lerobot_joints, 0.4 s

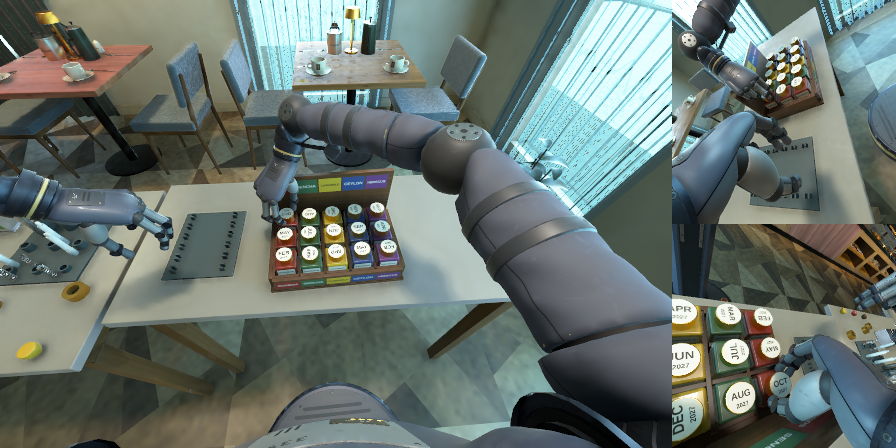R joints 89 -1 -98 49 -53 82 88, 538 79 102, 8 -4 -100, -74 67 -9, 31, tips 15 23 125, 24 69 126, 7 69 126, -10 43 56, -22 42 50. L joints 88 87 -84 116 117 -66 -44, 412 317 174, 0 0 -100, -36 93 0, 42, tips 15 -18 125, 24 -75 125, 7 -76 126, -10 -40 66, -21 -39 60. Torso joints 668. Base. Head -5 51. Camera 127 -6 554, 63 -5 -78, -9 -100 0
{"right_j1.pos": 89.1, "right_j2.pos": -1.5, "right_j3.pos": -98.3, "right_j4.pos": 49.3, "right_j5.pos": -52.9, "right_j6.pos": 82.0, "right_j7.pos": 87.7, "right_grip.pos": 33, "right_thumb_x.pos": 14.9, "right_thumb_y.pos": 22.7, "right_thumb_z.pos": 124.8, "right_index_x.pos": 24.0, "right_index_y.pos": 68.8, "right_index_z.pos": 126.0, "right_middle_x.pos": 6.7, "right_middle_y.pos": 69.4, "right_middle_z.pos": 126.0, "right_ring_x.pos": -10.1, "right_ring_y.pos": 43.4, "right_ring_z.pos": 55.7, "right_little_x.pos": -22.0, "right_little_y.pos": 41.8, "right_little_z.pos": 50.4, "left_j1.pos": 87.7, "left_j2.pos": 86.8, "left_j3.pos": -83.8, "left_j4.pos": 116.1, "left_j5.pos": 116.7, "left_j6.pos": -65.6, "left_j7.pos": -44.2, "left_grip.pos": 44, "left_thumb_x.pos": 15.2, "left_thumb_y.pos": -18.1, "left_thumb_z.pos": 124.7, "left_index_x.pos": 24.2, "left_index_y.pos": -75.1, "left_index_z.pos": 125.4, "left_middle_x.pos": 6.6, "left_middle_y.pos": -76.1, "left_middle_z.pos": 125.9, "left_ring_x.pos": -9.7, "left_ring_y.pos": -39.9, "left_ring_z.pos": 66.1, "left_little_x.pos": -20.9, "left_little_y.pos": -38.7, "left_little_z.pos": 59.9, "t1.pos": 668.3, "forward.pos": 0.0, "left.pos": 0.0, "turn_left.pos": 0.0, "pan.pos": -4.9, "tilt.pos": 50.8}

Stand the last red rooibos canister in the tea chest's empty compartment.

{"right_j1.pos": 93.8, "right_j2.pos": 10.1, "right_j3.pos": -96.6, "right_j4.pos": 64.2, "right_j5.pos": -51.4, "right_j6.pos": 80.0, "right_j7.pos": 96.6, "right_grip.pos": 41, "right_thumb_x.pos": 14.8, "right_thumb_y.pos": 17.4, "right_thumb_z.pos": 124.7, "right_index_x.pos": 23.5, "right_index_y.pos": 76.6, "right_index_z.pos": 125.9, "right_middle_x.pos": 6.7, "right_middle_y.pos": 75.9, "right_middle_z.pos": 125.9, "right_ring_x.pos": -10.1, "right_ring_y.pos": 42.4, "right_ring_z.pos": 57.7, "right_little_x.pos": -21.5, "right_little_y.pos": 41.3, "right_little_z.pos": 50.7, "left_j1.pos": 87.9, "left_j2.pos": 86.7, "left_j3.pos": -83.6, "left_j4.pos": 116.2, "left_j5.pos": 116.7, "left_j6.pos": -65.9, "left_j7.pos": -43.9, "left_grip.pos": 44, "left_thumb_x.pos": 15.3, "left_thumb_y.pos": -18.4, "left_thumb_z.pos": 124.7, "left_index_x.pos": 24.2, "left_index_y.pos": -74.4, "left_index_z.pos": 125.3, "left_middle_x.pos": 6.6, "left_middle_y.pos": -75.6, "left_middle_z.pos": 125.8, "left_ring_x.pos": -9.8, "left_ring_y.pos": -39.9, "left_ring_z.pos": 65.6, "left_little_x.pos": -20.6, "left_little_y.pos": -38.6, "left_little_z.pos": 59.9, "t1.pos": 666.4, "forward.pos": 0.0, "left.pos": 0.0, "turn_left.pos": 0.0, "pan.pos": -4.8, "tilt.pos": 50.7}
